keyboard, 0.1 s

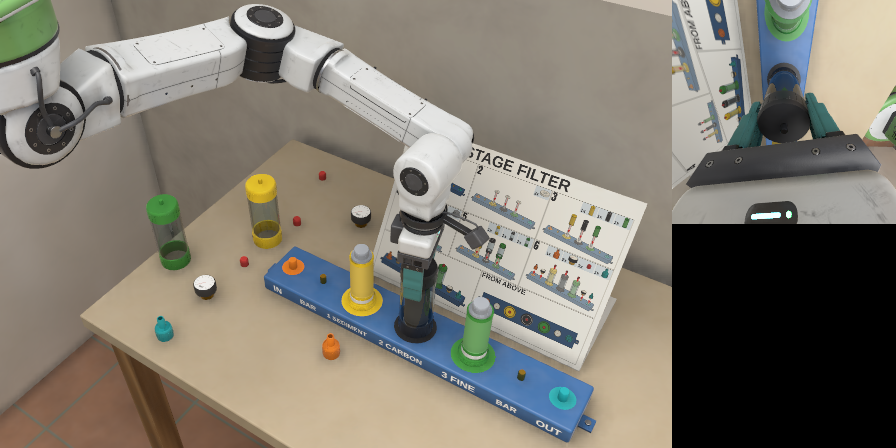R 107 844 788, 0 100 0, -37 0 -93, 58. Base. Camera 1002, -2 68 74, 100 3 0

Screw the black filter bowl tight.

> z10
